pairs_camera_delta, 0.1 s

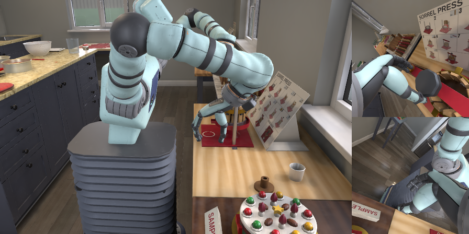R 90 54 725, 2 92 39, -95 -11 31, 44, tips 13 11 105, 20 67 106, 6 68 106. L 262 -187 1309, 3 92 38, -39 36 -85, 67, tips 12 5 104, 20 -74 105, 5 -74 105. Base. Camera 629, -2 -92 -39

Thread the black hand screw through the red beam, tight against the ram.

R: position x=+2 y=-1 z=+2 rotation rx=-0.1 ry=+0.0 rz=+0.1 grip=+1 thumb thumb_x=+0 thumb_y=+0 thumb_z=+0 index index_x=+0 index_y=+0 index_z=+0 middle middle_x=+0 middle_y=+0 middle_z=+0 | L: position x=+20 y=-7 z=+20 rotation rx=+0.0 ry=-0.2 rz=+0.1 grip=-9 thumb thumb_x=-2 thumb_y=-10 thumb_z=+0 index index_x=+0 index_y=+0 index_z=+0 middle middle_x=+0 middle_y=+0 middle_z=+0
